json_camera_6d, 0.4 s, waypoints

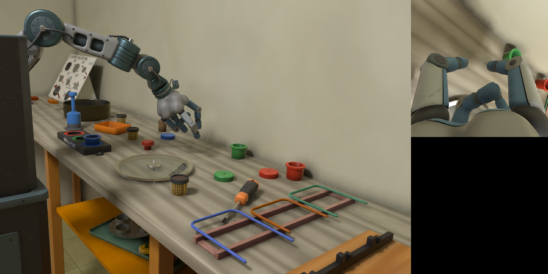R -52 -19 1238, 48 73 49, 49 24 -84, 68, tips 0 -43 157, 33 0 157, 0 44 157, 24 0 98. Base. Camera 370, 4 -97 -24
{"arm": {"position": [-0.052, -0.019, 1.238], "rotation": [0.729, -0.639, 0.246, 0.490, 0.237, -0.839], "gripper": 0.068, "thumb": [0.000, -0.043, 0.157], "index": [0.033, 0.000, 0.157], "middle": [0.000, 0.044, 0.157], "ring": [0.024, 0.000, 0.098]}, "base": [0.000, 0.000, 0.000]}

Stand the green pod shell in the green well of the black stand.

{"arm": {"position": [0.108, -0.004, 1.239], "rotation": [0.816, -0.578, 0.018, 0.195, 0.246, -0.949], "gripper": 0.068, "thumb": [0.000, -0.043, 0.157], "index": [0.033, 0.000, 0.158], "middle": [0.000, 0.043, 0.157], "ring": [0.023, 0.000, 0.098]}, "base": [0.000, 0.000, 0.000]}
